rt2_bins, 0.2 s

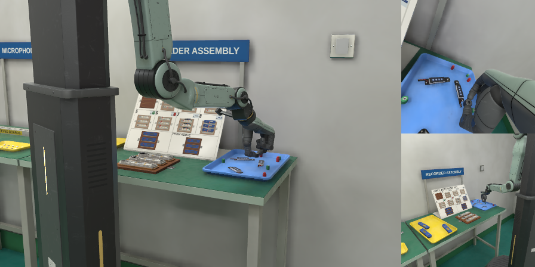R 592 61 45, 6 0 -100, 100 -6 6, 6, tips 22 37 128, 24 72 130, 8 53 81, -13 50 71. Base. Camera -462 -854 399, 64 75 -19, 76 -65 1

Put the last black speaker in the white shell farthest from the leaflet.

0 101 152 134 127 129 137 249 128 128 128 128 128 128 128 128 128 128 128 128 128 128 128
